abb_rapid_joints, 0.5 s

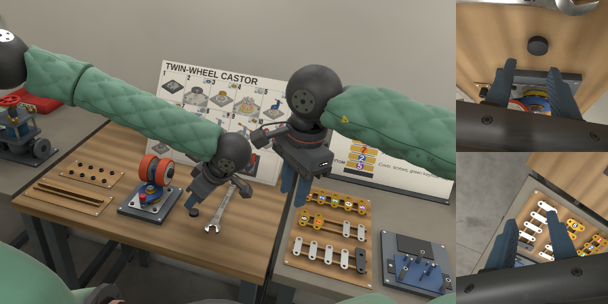R joints 110 79 -99 139 -79 95 -62, 493 -360 223, 0 0 -100, 85 53 0, 34. L joints 96 4 -108 103 82 -98 161, 644 -150 49, 22 41 -89, -89 46 -1, 37. Torso joints 647. Base. Camera -45 -251 665, 83 3 -56, 8 -100 6
T_ROB_R: MoveAbsJ [110.4,78.8,-98.5,138.9,-79.5,94.6,-61.8], vmax, fine, tool0;
T_ROB_R: g_MoveTo 33.9;
T_ROB_L: MoveAbsJ [96.1,4.4,-107.7,102.7,81.9,-97.5,160.7], vmax, fine, tool0;
T_ROB_L: g_MoveTo 37.0;
Set_torso [646.5];
Set_base [0.0,0.0,0.0];

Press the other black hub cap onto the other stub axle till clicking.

T_ROB_R: MoveAbsJ [110.4,78.8,-98.5,138.9,-79.3,94.6,-61.9], vmax, fine, tool0;
T_ROB_L: MoveAbsJ [96.0,3.2,-109.0,102.0,81.5,-98.5,160.5], vmax, fine, tool0;
Set_base [0.0,-0.1,-0.1];
